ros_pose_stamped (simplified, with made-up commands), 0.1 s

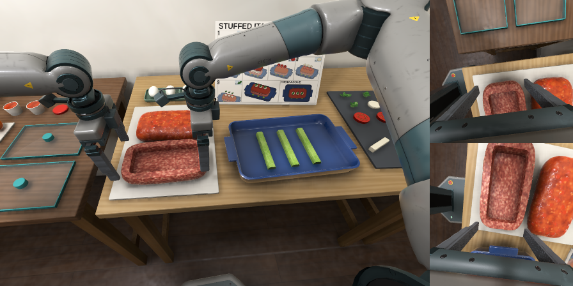R 511 -34 77, 0 0 -100, 100 -5 0, 128. L 519 207 75, 0 0 -100, 100 -5 0, 128. Base. Head -9 49. Camera 133 -10 544, 64 -10 -76, -15 -99 0
right_pose: {position: {x: 0.5112, y: -0.0338, z: 0.0768}, orientation: {x: 0.725, y: 0.689, z: 0.001, w: 0.001}}
right_gripper: {position: 0.1280}
left_pose: {position: {x: 0.5194, y: 0.2067, z: 0.0753}, orientation: {x: 0.725, y: 0.689, z: -0.002, w: 0.001}}
left_gripper: {position: 0.1280}
base: {forward: 0.0000, left: 0.0000, turn_left: 0.000}
head: {pan: -0.151, tilt: 0.863}

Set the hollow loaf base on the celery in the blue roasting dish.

right_pose: {position: {x: 0.5083, y: -0.0385, z: 0.0650}, orientation: {x: 0.722, y: 0.692, z: 0.000, w: 0.001}}
left_pose: {position: {x: 0.5195, y: 0.2015, z: 0.0653}, orientation: {x: 0.725, y: 0.689, z: -0.002, w: 0.001}}
